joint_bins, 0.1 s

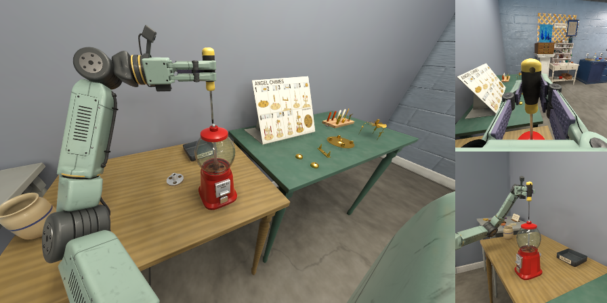R joints -23 86 33 86 44 72 29, 639 -256 480, -32 -95 -2, -95 32 -1, 30. Torso joints 618. Base. Camera 230 -49 521, 70 -46 -55, -55 -83 0

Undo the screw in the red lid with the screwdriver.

136 131 127 113 120 142 136 39 128 128 128 128
